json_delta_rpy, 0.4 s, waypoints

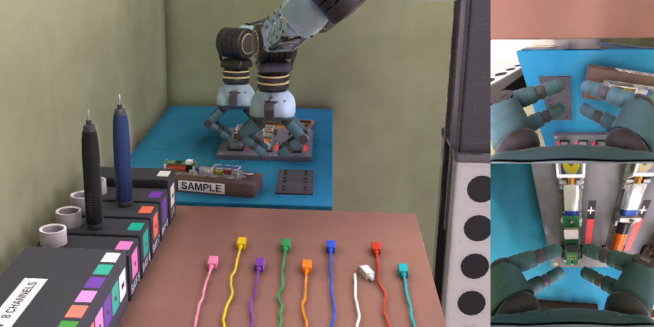R 398 -58 27, 0 7 -100, -100 1 0, 22, tips 19 -19 109, 19 19 109, -19 19 109, -19 -19 109. L 302 207 74, 0 0 -100, 100 -3 0, 20, tips 18 18 109, 19 -19 109, -19 -18 109, -19 18 109. Base. Camera 222 1682 526, 8 -95 -30, -100 -9 0

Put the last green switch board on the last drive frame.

{"right": {"position": {"x": 4.4, "y": -33.5, "z": 26.4}, "rotation": {"roll": 0.0, "pitch": -0.3, "yaw": -26.4}, "thumb": {"thumb_x": 0.0, "thumb_y": -0.4, "thumb_z": -0.1}, "index": {"index_x": 0.0, "index_y": 0.9, "index_z": -0.2}, "middle": {"middle_x": 0.0, "middle_y": -0.4, "middle_z": -0.2}, "ring": {"ring_x": 0.0, "ring_y": 0.0, "ring_z": 0.1}}, "left": {"position": {"x": 0.0, "y": 0.1, "z": 0.0}, "thumb": {"thumb_x": 0.0, "thumb_y": 0.6, "thumb_z": 0.0}, "index": {"index_x": 0.0, "index_y": 0.2, "index_z": -0.1}, "middle": {"middle_x": 0.0, "middle_y": 0.3, "middle_z": 0.1}, "ring": {"ring_x": 0.0, "ring_y": -0.5, "ring_z": -0.1}}}
